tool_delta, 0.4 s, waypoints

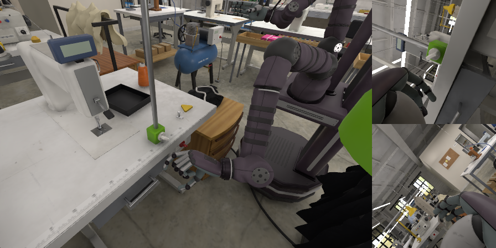R 295 94 1090, -95 -5 -32, -31 -11 94, 114, tips 15 -24 137, 21 109 141, 4 109 141, -13 110 136, -28 111 118. L -18 475 303, -78 58 -21, 61 65 -45, 42, tips 15 -1 140, 15 -82 140, 6 -35 80, -9 -32 70, -22 -32 62. Camera 1196, 3 64 77, 100 -4 0

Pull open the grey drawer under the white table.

R500500500500500500500 L498498504502502501500t500500500i500500500m500500500r500500500l500499500
